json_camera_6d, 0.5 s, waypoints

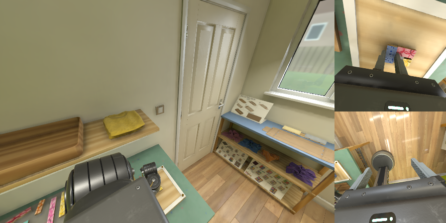R 493 391 110, 0 88 47, 57 38 -72, 110. L -100 523 745, 0 89 47, 82 -26 50, 25. Base. Head 55 28. Camera 851, 0 -88 -47
{"right": {"position": [0.493, 0.391, 0.110], "rotation": [0.819, -0.269, 0.507, 0.574, 0.383, -0.724], "gripper": 0.110}, "left": {"position": [-0.100, 0.523, 0.745], "rotation": [-0.569, -0.384, 0.728, 0.823, -0.263, 0.504], "gripper": 0.025}, "base": [0.000, 0.000, 0.000], "head": [0.960, 0.488]}

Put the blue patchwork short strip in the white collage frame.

{"right": {"position": [0.493, 0.391, 0.110], "rotation": [0.819, -0.269, 0.507, 0.574, 0.383, -0.724], "gripper": 0.110}, "left": {"position": [-0.099, 0.522, 0.746], "rotation": [-0.569, -0.384, 0.727, 0.823, -0.264, 0.504], "gripper": 0.040}, "base": [0.000, 0.000, -0.001], "head": [0.957, 0.489]}
